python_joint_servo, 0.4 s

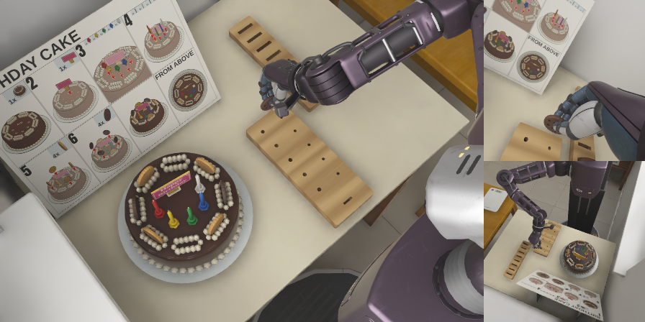R joints 85 60 -113 127 29 -66 106, 461 -186 118, 6 14 -99, 96 -27 2, 3, tips 13 32 105, 20 47 105, 6 47 105, -8 36 48, -18 35 44. Torso joints 651. Base. Camera 140 213 991, 28 -28 -92, -72 -70 -1
arm.servo_j([1.487, 1.039, -1.964, 2.212, 0.511, -1.153, 1.846])
arm.gripper.move(0.003)
arm.move_thumb(0.013, 0.032, 0.105)
arm.move_index(0.020, 0.047, 0.105)
arm.move_middle(0.006, 0.047, 0.105)
arm.move_ring(-0.008, 0.036, 0.048)
arm.move_little(-0.018, 0.035, 0.044)
torso.move(0.651)
base.move(0.000, 0.000, 0.000)

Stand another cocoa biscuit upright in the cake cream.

arm.servo_j([1.642, 0.605, -2.008, 2.155, 0.738, -1.450, 2.255])
arm.gripper.move(0.000)
arm.move_thumb(0.013, 0.041, 0.101)
arm.move_index(0.019, 0.043, 0.104)
arm.move_middle(0.005, 0.042, 0.104)
arm.move_ring(-0.008, 0.035, 0.049)
arm.move_little(-0.018, 0.034, 0.045)
torso.move(0.652)
